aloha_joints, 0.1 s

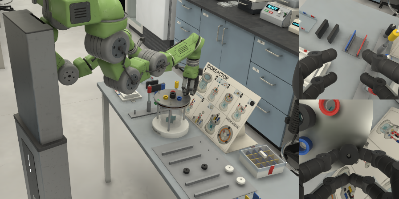R joints -16 25 55 16 40 -119 25, 613 -49 190, 0 0 -100, 86 51 0, 21, tips 18 -18 147, 18 18 147, -18 6 143, -18 -7 143. L joints -3 -38 66 90 16 -94 134, 535 225 247, 64 17 -75, 25 -97 0, 32, tips 18 24 147, 18 -24 147, -18 -25 147, -18 24 147. Torso joints 788. Base. Camera -481 -1223 1033, 51 71 -49, 82 -57 3
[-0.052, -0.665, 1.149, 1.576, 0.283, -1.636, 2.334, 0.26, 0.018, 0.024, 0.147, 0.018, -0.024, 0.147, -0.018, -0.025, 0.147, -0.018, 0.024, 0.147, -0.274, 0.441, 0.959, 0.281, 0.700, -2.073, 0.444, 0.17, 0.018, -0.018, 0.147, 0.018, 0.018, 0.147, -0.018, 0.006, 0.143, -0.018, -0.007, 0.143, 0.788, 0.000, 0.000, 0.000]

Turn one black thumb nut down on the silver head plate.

[-0.052, -0.665, 1.153, 1.577, 0.286, -1.641, 2.335, 0.26, 0.018, 0.024, 0.147, 0.018, -0.024, 0.147, -0.018, -0.024, 0.147, -0.018, 0.024, 0.147, -0.277, 0.395, 1.011, 0.289, 0.713, -2.103, 0.987, 0.04, 0.018, -0.007, 0.143, 0.018, 0.003, 0.141, -0.018, 0.004, 0.141, -0.018, -0.005, 0.142, 0.786, 0.000, 0.000, 0.000]
